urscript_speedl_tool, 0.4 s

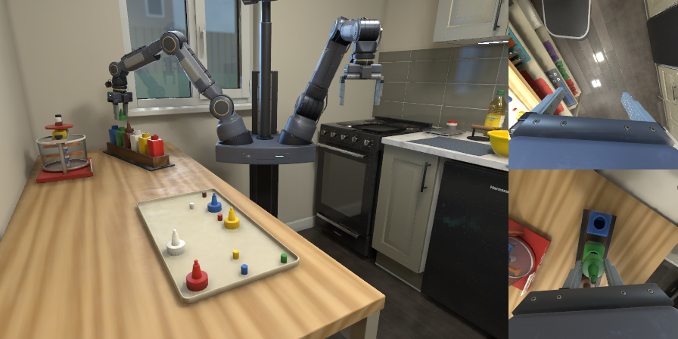R -656 200 1535, -11 99 5, 45 0 89, 40. L 360 90 1081, 0 100 0, 100 0 0, 110. Base. Camera 395, 0 29 96, 100 0 0

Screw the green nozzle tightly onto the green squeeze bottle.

speedl(in_tool([-0.012, 0.000, 0.073, 0.02, 0.24, -0.04]), a=5) # right
rq_move(184) # right
speedl(in_tool([-0.001, 0.002, 0.001, 0.00, 0.00, 0.00]), a=5) # left
rq_move(0) # left
set_base([0.000, 0.000, 0.000])
